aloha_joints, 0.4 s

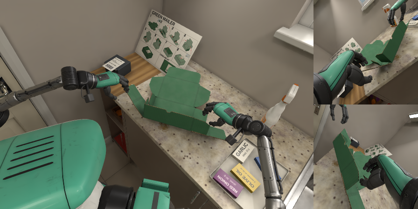R joints 128 101 -108 107 129 -53 -46, 470 -374 1072, 31 30 -90, 66 61 44, 31, tips 15 24 125, 21 70 126, 4 70 125, -12 71 121, -28 72 110. L joints 91 49 -64 120 73 -58 27, 486 12 1115, 24 -25 -94, -63 69 -35, 41, tips 15 -19 125, 21 -75 125, 4 -75 126, -13 -76 122, -28 -78 109. Torso joints 237. Base. Camera -49 -207 1708, 65 7 -76, 17 -98 5
[1.589, 0.856, -1.111, 2.102, 1.272, -1.015, 0.467, 0.43, 0.015, -0.019, 0.125, 0.021, -0.075, 0.125, 0.004, -0.075, 0.126, -0.013, -0.076, 0.122, -0.028, -0.078, 0.109, 2.228, 1.768, -1.886, 1.865, 2.259, -0.931, -0.804, 0.32, 0.015, 0.024, 0.125, 0.021, 0.070, 0.126, 0.004, 0.070, 0.125, -0.012, 0.071, 0.121, -0.028, 0.072, 0.110, 0.237, 0.000, 0.000, 0.000]

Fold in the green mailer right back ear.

[1.649, 0.762, -1.124, 2.057, 1.246, -1.109, 0.555, 0.40, 0.015, -0.022, 0.125, 0.021, -0.074, 0.125, 0.004, -0.074, 0.126, -0.013, -0.074, 0.122, -0.028, -0.076, 0.109, 2.227, 1.767, -1.889, 1.860, 2.264, -0.931, -0.810, 0.32, 0.015, 0.024, 0.124, 0.020, 0.070, 0.126, 0.004, 0.070, 0.125, -0.012, 0.071, 0.121, -0.028, 0.072, 0.110, 0.237, 0.000, 0.000, 0.000]
